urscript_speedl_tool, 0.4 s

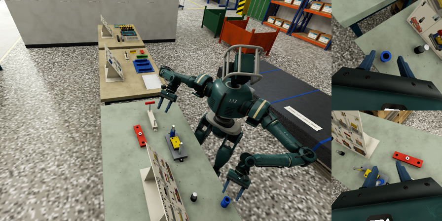R 24 745 889, -36 75 -55, -83 0 55, 50. L 402 918 415, -35 77 -53, -83 0 55, 62. Base. Camera 1024, 4 65 76, 100 -6 0

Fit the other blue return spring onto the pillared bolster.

speedl(in_tool([0.125, 0.088, -0.080, -0.51, 0.02, 0.60]), a=5) # right
rq_move(138) # right
speedl(in_tool([-0.003, 0.000, 0.005, 0.00, 0.00, 0.00]), a=5) # left
rq_move(112) # left
set_base([0.000, 0.000, 0.000])
